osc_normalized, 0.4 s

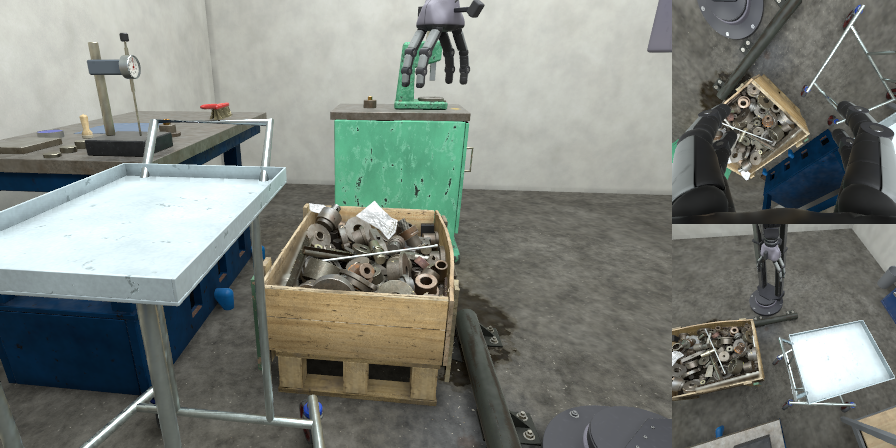R 452 396 826, 1 0 -100, -3 100 0, 120, tips 18 -68 147, 18 68 147, -18 68 147, -18 -68 147. Camera -153 1117 868, 74 -57 -36, -61 -79 -1

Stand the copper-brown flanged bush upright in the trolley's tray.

[0.349, -0.392, 0.001, -0.060, -0.075, 0.296, -0.53, 0.000, 0.039, 0.000, 0.000, -0.033, 0.001, 0.000, -0.033, 0.001, 0.000, 0.034, 0.001]
